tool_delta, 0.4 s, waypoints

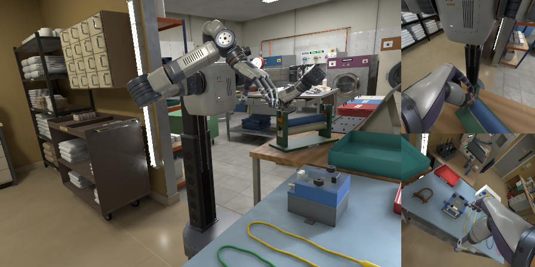R 178 119 787, 0 100 0, 74 0 -67, 96, tips 15 -12 123, 21 106 124, 4 106 125, -13 107 122, -28 104 102. L 401 215 1222, 3 82 57, 100 1 -8, 6, tips 15 -31 124, 15 -60 126, 7 -44 65, -10 -42 58, -21 -41 52. Base. Camera 444, -2 26 97, 100 8 0

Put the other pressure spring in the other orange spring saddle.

R500499501t500500500 L498499501499499499494t501493498i501508498m500500501r500500500l501500501 B500500500
